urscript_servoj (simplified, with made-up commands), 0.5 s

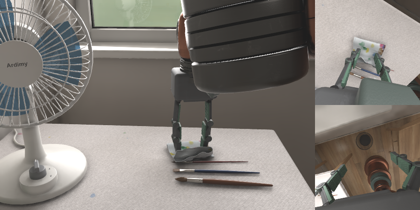R joints 100 32 -67 91 98 -97 80, 606 34 260, 0 0 -100, 0 -100 0, 138. L joints -34 76 25 118 77 -82 23, 316 633 31, 0 0 -100, 18 -98 0, 50. Torso joints 331. Camera -321 668 395, 92 7 -38, 7 -100 0
right: servoj([1.7374, 0.5660, -1.1706, 1.5834, 1.7068, -1.6939, 1.3939])
right: rq_move(0)
left: servoj([-0.5854, 1.3242, 0.4304, 2.0632, 1.3388, -1.4292, 0.3939])
left: rq_move(163)
set_torso([0.331])

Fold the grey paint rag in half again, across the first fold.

right: servoj([1.7376, 0.5661, -1.1707, 1.5848, 1.7063, -1.6938, 1.3948])
left: servoj([-0.6439, 1.2877, 0.4757, 2.1017, 1.3214, -1.4358, 0.3867])
